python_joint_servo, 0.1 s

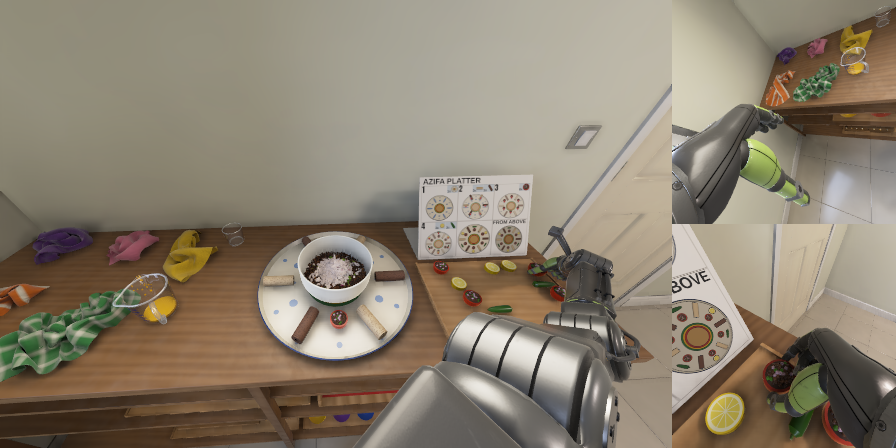R joints -29 53 78 38 42 -41 36, 37 -912 35, 44 -18 -88, -37 -93 0, 31, tips 15 15 124, 15 80 126, 7 44 74, -10 40 66, -21 39 59. L joints 49 112 -5 109 113 -90 15, 289 438 469, 0 0 -100, -100 0 0, 96, tips 15 12 123, 21 -106 124, 4 -106 125, -13 -107 122, -28 -104 102. Torso joints 462. Base. Head -40 37. Camera 85 -57 615, 61 -51 -60, -64 -77 0
right.servo_j([-0.502, 0.919, 1.366, 0.661, 0.739, -0.715, 0.623])
right.gripper.move(0.031)
right.move_thumb(0.015, 0.015, 0.124)
right.move_index(0.015, 0.080, 0.126)
right.move_middle(0.007, 0.044, 0.074)
right.move_ring(-0.010, 0.040, 0.066)
right.move_little(-0.021, 0.039, 0.059)
left.servo_j([0.860, 1.962, -0.090, 1.894, 1.977, -1.576, 0.265])
left.gripper.move(0.096)
left.move_thumb(0.015, 0.012, 0.123)
left.move_index(0.021, -0.106, 0.124)
left.move_middle(0.004, -0.106, 0.125)
left.move_ring(-0.013, -0.107, 0.122)
left.move_little(-0.028, -0.104, 0.102)
torso.move(0.462)
base.move(0.000, 0.000, 0.000)
head.move(-0.697, 0.649)

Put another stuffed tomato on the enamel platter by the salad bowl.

right.servo_j([-0.503, 0.919, 1.367, 0.662, 0.739, -0.716, 0.624])
right.gripper.move(0.032)
right.move_thumb(0.015, 0.013, 0.124)
right.move_index(0.015, 0.074, 0.126)
right.move_middle(0.007, 0.043, 0.074)
right.move_ring(-0.010, 0.041, 0.065)
